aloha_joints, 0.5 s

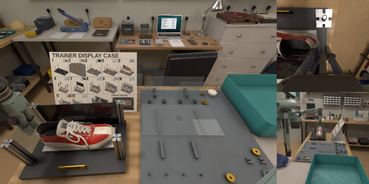R joints -78 103 75 107 74 100 -7, 650 178 133, 0 1 -100, 43 90 1, 13. Torso joints 617. Base. Head -29 41. Camera 230 -40 534, 66 -36 -66, -48 -88 0
[-1.360, 1.800, 1.312, 1.863, 1.285, 1.748, -0.115, 0.11, 0.617, 0.000, 0.000, 0.000, -0.499, 0.722]

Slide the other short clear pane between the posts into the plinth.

[-1.312, 1.942, 1.177, 1.704, 1.144, 1.887, -0.073, 0.11, 0.617, 0.000, 0.000, 0.000, -0.499, 0.722]
